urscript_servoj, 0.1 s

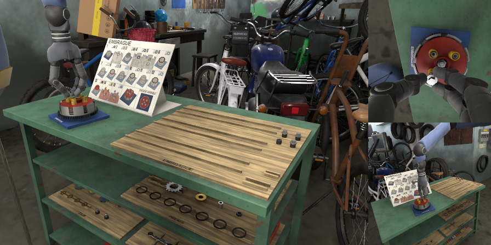R joints 97 2 -118 93 -63 5 -150, 710 148 118, 2 -1 -100, 87 -50 2, 8, tips 0 -16 177, 15 15 178, -15 16 178. Torso joints 790. Base. Camera -171 -511 403, 90 24 -37, 25 -97 0
servoj([1.7002, 0.0430, -2.0522, 1.6198, -1.0984, 0.0813, -2.6171])
rq_move(241)
set_thumb([0.000, -0.016, 0.177])
set_index([0.015, 0.015, 0.178])
set_middle([-0.015, 0.016, 0.178])
set_torso([0.790])
set_base([0.000, 0.000, 0.0000])

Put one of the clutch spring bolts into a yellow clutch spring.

servoj([1.6931, 0.0599, -2.0456, 1.6210, -1.0824, 0.0903, -2.6305])
rq_move(255)
set_thumb([0.000, -0.009, 0.174])
set_index([0.015, 0.010, 0.176])
set_middle([-0.015, 0.009, 0.175])
